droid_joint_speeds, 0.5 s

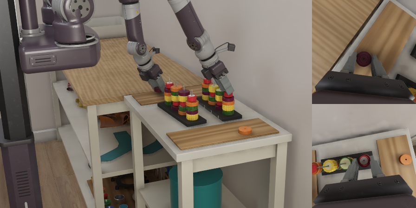R joints -12 51 39 62 -107 6 -63, 605 -95 114, 50 1 -87, 2 -100 0, 36. L joints 6 40 71 64 -158 26 -3, 460 266 38, 46 21 -86, 42 -91 0, 43. Torso joints 903. Base. Camera -131 -1592 638, 28 90 -33, 95 -31 -4

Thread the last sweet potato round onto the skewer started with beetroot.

[0.28, -0.32, 0.38, -0.04, -0.04, 0.05, 0.11, 0.38, -0.39, -0.16, -0.28, 0.23, 0.51, -0.17, -0.33, 0.57, 0.000, 0.000, 0.000, 0.000]
